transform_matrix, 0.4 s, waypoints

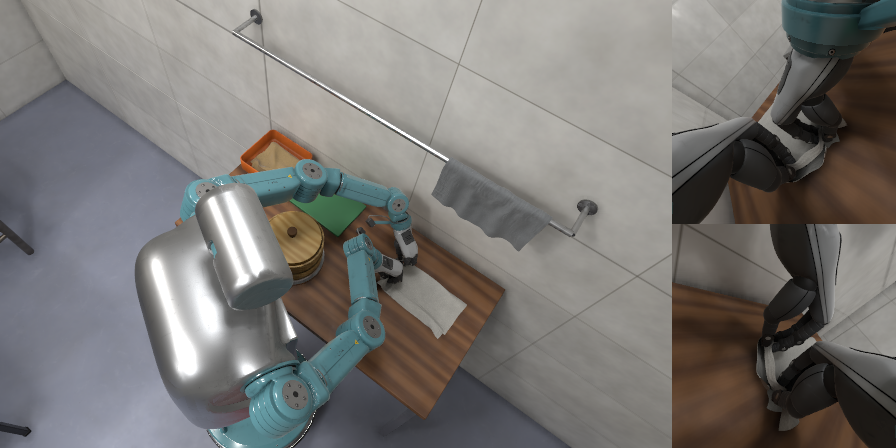R 506 46 14, 2 -2 -100, 83 -56 3, 0, tips 16 43 122, 20 55 124, 4 55 123. L 569 74 39, 0 -1 -100, -15 99 -1, 0, tips 15 -43 123, 22 -55 125, 4 -55 124. Base. Camera 36 -387 1372, 26 43 -87, 90 -42 6
right matrix: 0.565 0.825 0.022 0.506 0.825 -0.564 -0.018 0.046 -0.002 0.028 -1.000 0.014; gripper: 0.000; thumb: 0.016 0.043 0.122; index: 0.020 0.055 0.124; middle: 0.004 0.055 0.123
left matrix: -0.989 -0.150 0.002 0.569 -0.150 0.989 -0.006 0.074 -0.002 -0.006 -1.000 0.039; gripper: 0.000; thumb: 0.015 -0.043 0.123; index: 0.022 -0.055 0.125; middle: 0.004 -0.055 0.124
base: 0.000 0.000 0.000

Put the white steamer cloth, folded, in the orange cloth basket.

right matrix: 0.554 0.832 0.018 0.503 0.832 -0.554 -0.018 0.045 -0.005 0.025 -1.000 0.026; thumb: 0.017 0.055 0.117; index: 0.020 0.046 0.120; middle: 0.004 0.052 0.122
left matrix: -0.988 -0.155 0.001 0.569 -0.155 0.988 -0.010 0.074 0.000 -0.010 -1.000 0.041; thumb: 0.017 -0.058 0.117; index: 0.020 -0.044 0.120; middle: 0.004 -0.051 0.123
base: 0.000 0.000 -0.001
